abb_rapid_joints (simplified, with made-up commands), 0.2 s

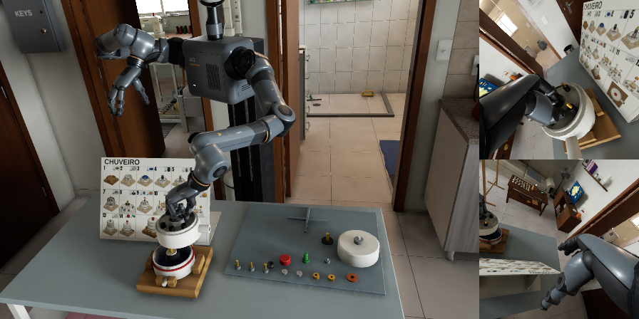R joints 92 48 -59 104 -111 94 -108, 505 24 1291, 0 0 -100, 100 0 0, 96, tips 17 -13 122, 29 106 123, 6 107 125, -18 107 121. L joints 31 56 -14 77 87 -73 -48, 630 388 1055, 3 -4 -100, -62 78 -5, 0, tips 16 -41 123, 24 -56 124, 6 -56 124, -14 -43 56. Torso joints 806. Camera 1138 1142 1717, -63 -62 -48, -66 74 -8
T_ROB_R: MoveAbsJ [92.5,47.6,-59.1,103.6,-111.5,94.2,-107.6], v10, fine, tool0;
T_ROB_R: g_MoveTo 96.0;
T_ROB_R: Set_thumb [16.9,-12.6,122.0];
T_ROB_R: Set_index [29.1,106.0,123.5];
T_ROB_R: Set_middle [5.6,106.9,124.6];
T_ROB_R: Set_ring [-18.0,106.8,121.1];
T_ROB_L: MoveAbsJ [30.6,55.6,-13.9,76.9,87.1,-72.6,-47.6], v10, fine, tool0;
T_ROB_L: g_MoveTo 0.0;
T_ROB_L: Set_thumb [16.0,-40.7,122.7];
T_ROB_L: Set_index [24.3,-56.2,124.2];
T_ROB_L: Set_middle [5.6,-55.5,124.4];
T_ROB_L: Set_ring [-13.6,-42.8,56.0];
Set_torso [806.1];

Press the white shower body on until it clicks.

T_ROB_R: MoveAbsJ [92.5,47.5,-59.0,103.7,-111.4,94.2,-107.5], v10, fine, tool0;
T_ROB_L: MoveAbsJ [35.3,51.4,-16.8,70.3,84.9,-70.9,-49.5], v200, fine, tool0;
T_ROB_L: Set_thumb [25.4,-81.8,95.7];
T_ROB_L: Set_index [22.3,-32.2,111.3];
T_ROB_L: Set_middle [5.6,-32.0,109.6];
T_ROB_L: Set_ring [-13.5,-42.8,55.9];
